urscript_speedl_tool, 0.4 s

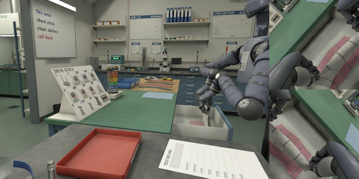R 492 327 1264, 18 98 -1, -98 18 6, 0, tips 13 39 125, 20 50 126, 3 50 126, -12 47 122, -27 49 110. L 442 327 1080, 15 99 -8, 88 -17 -45, 0, tips 15 -40 125, 21 -52 126, 5 -50 127, -13 -47 122, -28 -49 110. Base. Camera 1150, 0 18 98, 100 -1 0

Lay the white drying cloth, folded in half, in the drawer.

speedl(in_tool([0.000, 0.008, 0.031, 0.00, 0.00, 0.00]), a=5) # right
rq_move(255) # right
set_thumb([0.000, 0.000, 0.000]) # right
set_index([0.000, 0.000, 0.000]) # right
set_middle([0.000, 0.000, 0.000]) # right
set_ring([0.000, 0.000, 0.000]) # right
set_little([0.000, 0.000, 0.000]) # right
speedl(in_tool([0.000, -0.007, 0.031, -0.02, 0.01, -0.02]), a=5) # left
rq_move(255) # left
set_thumb([0.000, 0.000, 0.000]) # left
set_index([0.000, 0.000, 0.000]) # left
set_middle([0.000, 0.000, 0.000]) # left
set_ring([0.000, 0.000, 0.000]) # left
set_little([0.000, 0.000, 0.000]) # left
set_base([0.000, 0.000, 0.000])
